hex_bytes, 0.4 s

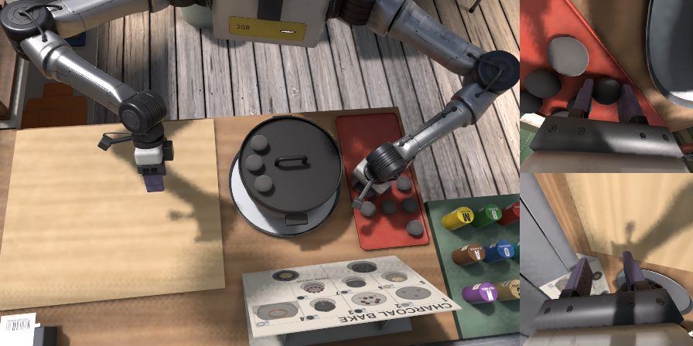R -187 876 327, 5 85 -53, -8 53 84, 50. L 363 1043 381, 0 100 0, -72 0 70, 40. Base. Camera 1075, 6 93 37, 100 -6 0

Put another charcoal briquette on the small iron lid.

80080080080080080078289B85442680380388DACD800800800
